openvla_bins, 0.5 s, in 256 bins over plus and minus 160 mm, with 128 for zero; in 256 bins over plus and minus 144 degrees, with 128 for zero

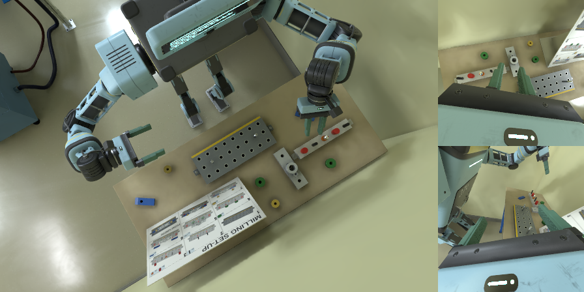R -214 -21 967, 87 -41 26, 49 69 -53, 110. L 302 -48 933, 10 72 68, -99 12 2, 30. Base. Camera 1199, -2 -13 -99

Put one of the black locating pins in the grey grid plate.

128 128 128 128 128 128 255 168 138 208 136 123 115 70 128 128 128
